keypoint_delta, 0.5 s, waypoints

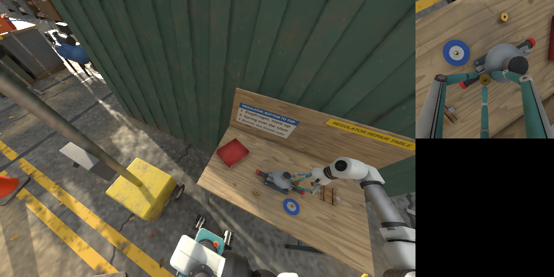R 523 825 258, -19 98 9, -5 -10 99, 38, tips 0 -26 199, 22 13 199, -22 13 199. Base. Camera 945, -1 82 58, 100 1 0

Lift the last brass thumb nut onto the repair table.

R499500501503498525501503470t500508500i492496499m508495499 B500500500
